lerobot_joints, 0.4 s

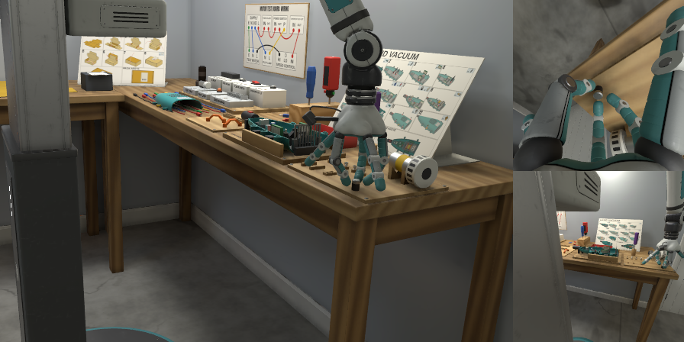R joints 46 60 89 -4 29 -43, 451 -422 883, 0 -5 -100, 100 2 0, 28, tips 0 -22 147, 113 -36 129, 13 18 147, -13 17 147, -113 -37 129. Torso joints 856. Base. Camera -221 -1229 1179, 46 84 -27, 88 -47 4
{"j1.pos": 46.3, "j2.pos": 60.3, "j3.pos": 89.2, "j4.pos": -4.4, "j5.pos": 28.5, "j6.pos": -43.4, "grip.pos": 18, "thumb_x.pos": 0.0, "thumb_y.pos": -21.9, "thumb_z.pos": 146.5, "index_x.pos": 113.0, "index_y.pos": -36.5, "index_z.pos": 129.1, "middle_x.pos": 13.1, "middle_y.pos": 17.8, "middle_z.pos": 146.8, "ring_x.pos": -13.0, "ring_y.pos": 17.4, "ring_z.pos": 146.6, "little_x.pos": -112.7, "little_y.pos": -37.0, "little_z.pos": 129.0, "t1.pos": 855.7, "forward.pos": 0.0, "left.pos": 0.0, "turn_left.pos": 0.0}

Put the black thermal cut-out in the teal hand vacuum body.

{"j1.pos": 46.3, "j2.pos": 60.4, "j3.pos": 89.1, "j4.pos": -4.4, "j5.pos": 28.5, "j6.pos": -43.5, "grip.pos": 12, "thumb_x.pos": 0.0, "thumb_y.pos": -16.7, "thumb_z.pos": 146.5, "index_x.pos": 113.2, "index_y.pos": -36.4, "index_z.pos": 129.4, "middle_x.pos": 10.6, "middle_y.pos": 14.3, "middle_z.pos": 146.8, "ring_x.pos": -10.5, "ring_y.pos": 13.9, "ring_z.pos": 146.6, "little_x.pos": -112.6, "little_y.pos": -37.1, "little_z.pos": 129.1, "t1.pos": 855.8, "forward.pos": -0.1, "left.pos": -0.1, "turn_left.pos": 0.0}
